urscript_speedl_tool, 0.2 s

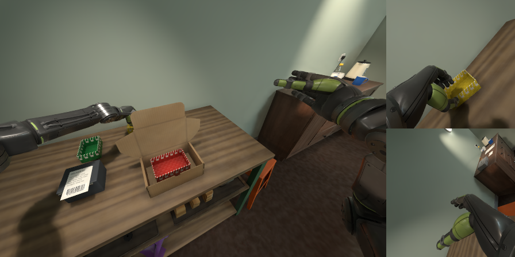R 244 99 339, -66 -4 75, 75 4 66, 96, tips 15 -12 123, 21 106 124, 4 106 125, -13 107 122, -28 104 102. L -327 403 595, 1 94 33, 2 33 -94, 36, tips 15 -21 124, 21 -73 126, 4 -72 125, -12 -73 121, -27 -75 109. Base. Head 0 37. Camera 513, 0 61 80, 100 0 0

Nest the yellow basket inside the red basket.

speedl(in_tool([0.000, 0.000, 0.000, 0.00, 0.00, 0.00]), a=5) # right
rq_move(0) # right
set_thumb([0.000, 0.000, 0.000]) # right
set_index([0.000, 0.000, 0.000]) # right
set_middle([0.000, 0.000, 0.000]) # right
set_ring([0.000, 0.000, 0.000]) # right
set_little([0.000, 0.000, 0.000]) # right
speedl(in_tool([-0.005, -0.009, 0.032, 0.00, -0.03, -0.01]), a=5) # left
rq_move(163) # left
set_thumb([0.000, -0.012, 0.000]) # left
set_index([0.004, 0.014, 0.000]) # left
set_middle([0.000, 0.009, 0.003]) # left
set_ring([0.000, 0.010, 0.000]) # left
set_little([0.002, 0.011, 0.000]) # left
set_base([0.000, 0.000, 0.00])
set_head([0.00, 0.00])
